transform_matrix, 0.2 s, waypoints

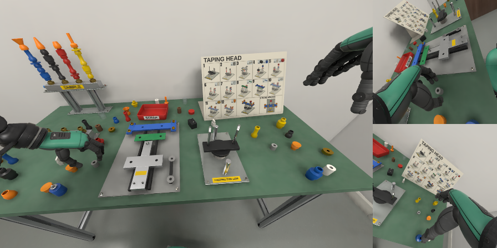R 460 -223 276, -1 0 -100, 99 16 -1, 96, tips 15 -12 123, 21 106 124, 4 106 125, -13 107 122, -28 104 102. L 330 408 43, -1 0 -100, -71 71 1, 42, tips 15 -18 124, 24 -75 125, 6 -76 125, -10 -40 66, -22 -39 60. Base. Head 12 31. Camera 165 19 404, 74 18 -65, 20 -98 -4
right matrix: -0.159 0.987 -0.006 0.460 0.987 0.159 0.000 -0.223 0.001 -0.006 -1.000 0.276; gripper: 0.096; thumb: 0.015 -0.012 0.123; index: 0.021 0.106 0.124; middle: 0.004 0.106 0.125; ring: -0.013 0.107 0.122; little: -0.028 0.104 0.102
left matrix: -0.709 -0.705 -0.015 0.330 -0.705 0.709 0.002 0.408 0.009 0.011 -1.000 0.043; gripper: 0.042; thumb: 0.015 -0.018 0.124; index: 0.024 -0.075 0.125; middle: 0.006 -0.076 0.125; ring: -0.010 -0.040 0.066; little: -0.022 -0.039 0.060
base: 0.000 0.000 0.000
head: 0.208 0.540

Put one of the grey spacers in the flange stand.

left matrix: -0.709 -0.705 -0.015 0.334 -0.706 0.709 0.002 0.410 0.009 0.012 -1.000 0.038; gripper: 0.043; index: 0.024 -0.075 0.126; little: -0.021 -0.039 0.060
